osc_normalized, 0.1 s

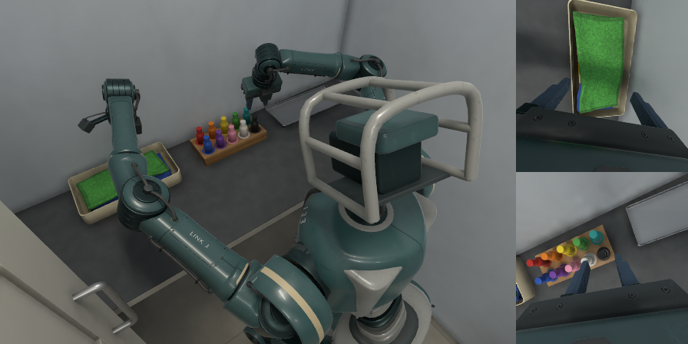R 524 -218 158, 35 -14 -93, -40 -92 -1, 46. L 647 189 154, 23 14 -96, 91 -39 16, 110. Base. Camera -73 391 781, 47 -47 -75, -72 -69 -2

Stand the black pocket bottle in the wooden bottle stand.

[-0.026, 0.008, 0.040, 0.000, 0.000, 0.000, -0.48, 0.000, 0.000, 0.000, 0.000, 0.000, 0.000, -1.00, 0.000, 0.000, 0.000]
